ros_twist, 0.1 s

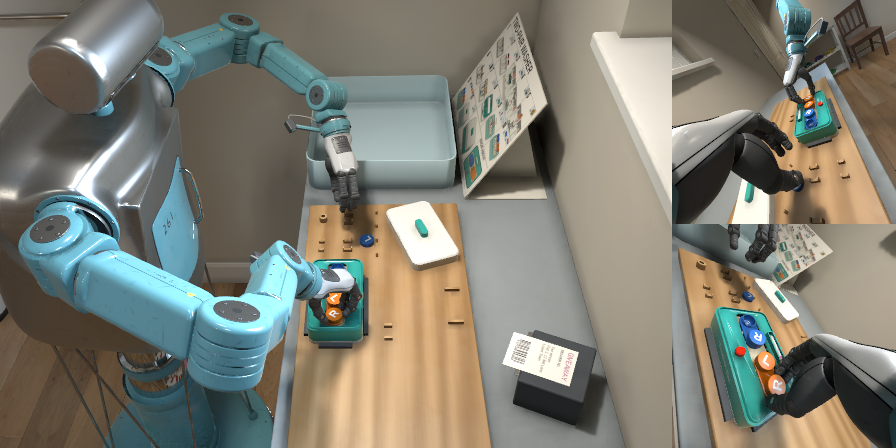R 421 -75 82, 0 0 -100, 83 56 0, 27, tips 15 24 125, 24 67 126, 6 65 126. L 426 187 130, 0 -24 -97, -43 88 -22, 33, tips 15 -23 125, 24 -71 125, 6 -71 125. Base. Camera 513 -891 1067, -7 73 -68, 100 5 -5

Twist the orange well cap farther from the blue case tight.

right_twist: {linear: {x: 0.006, y: 0.000, z: 0.004}, angular: {x: 0.00, y: -0.01, z: -0.82}}
right_gripper: {position: 0.010}
right_thumb: {thumb_x: 0.005, thumb_y: 0.046, thumb_z: -0.012}
right_index: {index_x: -0.005, index_y: -0.022, index_z: -0.006}
right_middle: {middle_x: 0.000, middle_y: -0.018, middle_z: -0.008}
left_twist: {linear: {x: 0.000, y: 0.000, z: 0.000}, angular: {x: 0.00, y: 0.00, z: 0.00}}
left_gripper: {position: 0.033}
left_thumb: {thumb_x: 0.000, thumb_y: 0.000, thumb_z: 0.000}
left_index: {index_x: 0.000, index_y: 0.000, index_z: 0.000}
left_middle: {middle_x: 0.000, middle_y: 0.000, middle_z: 0.000}
cmd_vel: {linear: {x: 0.000, y: 0.000}, angular: {z: 0.00}}
